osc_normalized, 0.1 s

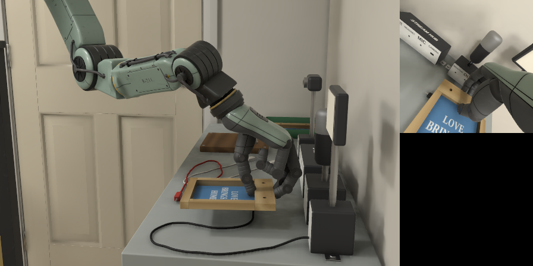R 234 -670 71, 0 -1 -100, 73 -68 1, 30, tips 19 31 148, 30 79 150, 8 79 149, -14 52 68. Base. Camera -398 -1311 373, 58 78 -22, 80 -60 -1

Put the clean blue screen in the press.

[0.088, 0.116, 0.008, 0.015, 0.002, -0.017, 0.75, 0.000, 0.000, 0.000, 0.000, 0.000, 0.000, 0.000, 0.000, 0.000, 0.000, 0.000, 0.000, 0.000, 0.000, 0.000]
